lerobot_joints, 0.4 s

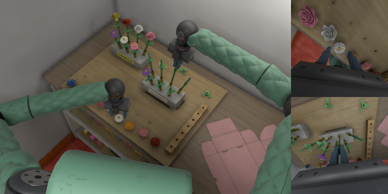R joints 84 20 -89 84 -92 84 -95, 849 60 1045, -2 10 -99, -36 -93 -9, 7. L joints 43 56 -62 120 62 -91 66, 615 272 868, -1 0 -100, 15 -99 0, 54. Torso joints 777. Base. Camera 6 -60 2017, 54 17 -83, 31 -95 0
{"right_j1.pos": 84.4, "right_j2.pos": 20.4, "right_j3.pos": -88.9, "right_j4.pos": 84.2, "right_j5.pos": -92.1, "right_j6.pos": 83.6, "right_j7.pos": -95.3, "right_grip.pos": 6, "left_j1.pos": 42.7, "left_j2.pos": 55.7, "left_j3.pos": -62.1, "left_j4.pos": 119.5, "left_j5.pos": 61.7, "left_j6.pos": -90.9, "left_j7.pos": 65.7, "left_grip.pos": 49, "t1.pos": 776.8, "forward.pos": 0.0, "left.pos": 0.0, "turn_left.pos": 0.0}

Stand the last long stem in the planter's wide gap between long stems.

{"right_j1.pos": 83.8, "right_j2.pos": 20.1, "right_j3.pos": -89.5, "right_j4.pos": 84.1, "right_j5.pos": -93.3, "right_j6.pos": 82.8, "right_j7.pos": -94.6, "right_grip.pos": 0, "left_j1.pos": 41.9, "left_j2.pos": 55.6, "left_j3.pos": -62.4, "left_j4.pos": 119.2, "left_j5.pos": 60.5, "left_j6.pos": -90.0, "left_j7.pos": 66.1, "left_grip.pos": 49, "t1.pos": 776.7, "forward.pos": 0.0, "left.pos": 0.0, "turn_left.pos": 0.0}
